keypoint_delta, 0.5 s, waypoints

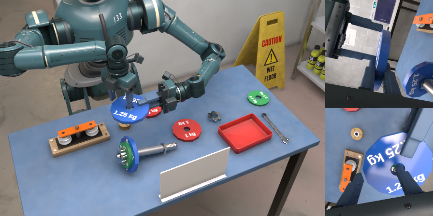R -137 819 890, 0 100 -2, 82 -1 -57, 63. L -70 835 886, -91 3 -42, 2 100 2, 14. Base. Camera 1056, 0 69 72, 100 0 0

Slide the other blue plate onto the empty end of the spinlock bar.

R510460470500500500500500500 L508495502499480499501508501 B499500500
